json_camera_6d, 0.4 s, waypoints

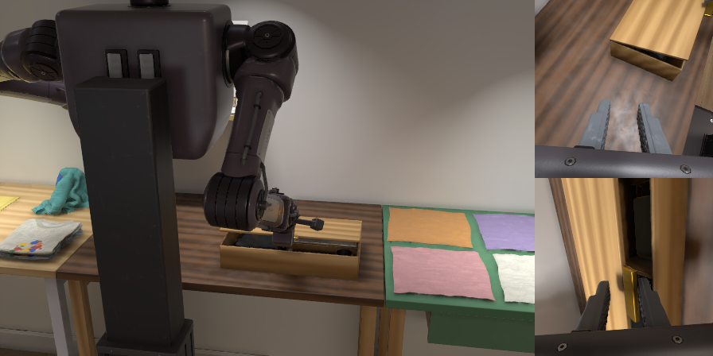R 58 148 1511, 15 34 93, -12 94 -33, 29. L -326 -34 1616, 67 65 37, 17 36 -92, 29. Base. Camera 814, -1 -93 -36
{"right": {"position": [0.058, 0.148, 1.511], "rotation": [0.982, 0.060, -0.180, -0.118, 0.937, -0.329], "gripper": 0.029}, "left": {"position": [-0.326, -0.034, 1.616], "rotation": [0.727, -0.674, -0.130, 0.167, 0.357, -0.919], "gripper": 0.029}, "base": [0.000, 0.000, 0.000]}

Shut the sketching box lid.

{"right": {"position": [0.057, 0.177, 1.518], "rotation": [0.982, 0.057, -0.182, -0.107, 0.954, -0.281], "gripper": 0.029}, "left": {"position": [-0.326, -0.034, 1.615], "rotation": [0.726, -0.676, -0.130, 0.167, 0.357, -0.919], "gripper": 0.029}, "base": [0.000, 0.000, 0.000]}
